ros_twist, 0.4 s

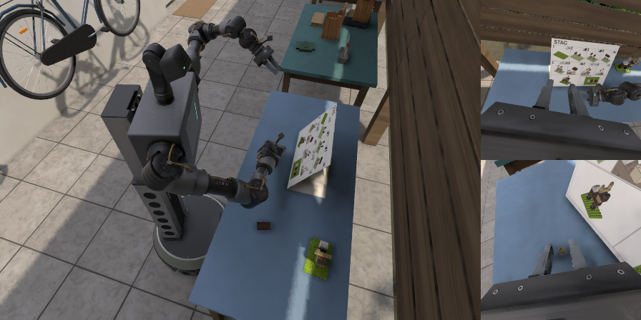R 534 229 42, 41 69 -60, 86 -51 0, 31. L 493 433 390, 72 -38 -57, -47 -88 0, 30. Base. Camera 343 -764 1170, -2 62 -79, 100 3 0

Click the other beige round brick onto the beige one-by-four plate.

right_twist: {linear: {x: 0.002, y: 0.005, z: -0.037}, angular: {x: 0.00, y: 0.00, z: 0.00}}
right_gripper: {position: 0.029}
left_twist: {linear: {x: 0.000, y: 0.000, z: 0.000}, angular: {x: 0.00, y: 0.00, z: 0.00}}
left_gripper: {position: 0.030}
cmd_vel: {linear: {x: 0.000, y: 0.000}, angular: {z: 0.000}}
